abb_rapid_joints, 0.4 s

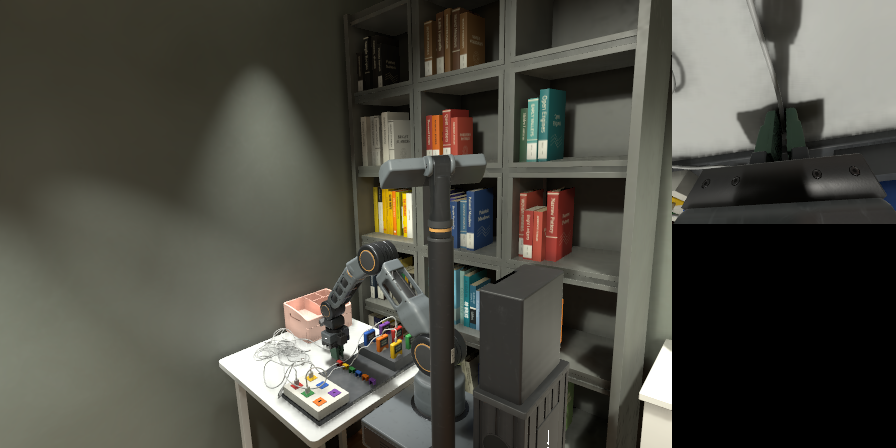R joints 2 38 102 -3 40 0, 523 -26 18, 0 -3 -100, -1 -100 3, 10. Torso joints 400. Base. Camera -495 832 762, 74 -65 -18, -67 -74 -6
MoveAbsJ [2.5,37.5,102.4,-2.7,40.1,0.3], vmax, fine, tool0;
g_MoveTo 10.1;
Set_torso [399.9];
Set_base [0.0,0.0,0.0];

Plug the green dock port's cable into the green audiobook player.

MoveAbsJ [2.7,35.9,104.1,-0.5,39.8,-2.2], vmax, fine, tool0;
g_MoveTo 0.4;
Set_base [-0.1,0.0,0.0];
